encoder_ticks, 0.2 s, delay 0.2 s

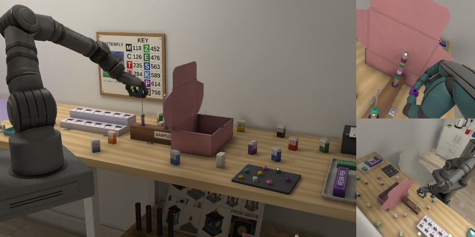R joints -91 35 -63 102 -13 47 116, 485 212 175, 35 18 -92, 45 -90 -1, 4, tips 14 26 90, 15 49 92, 6 37 53. Torso joints 502. Base. Camera -170 -1005 498, 54 80 -28, 83 -56 -1
1013,2442,1333,3205,1900,2587,3368,4,14,26,90,15,49,92,6,37,53,502,0,0,2048

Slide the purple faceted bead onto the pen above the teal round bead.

1092,2422,1403,3153,1892,2475,3223,0,15,31,89,16,45,90,6,37,54,502,0,0,2048
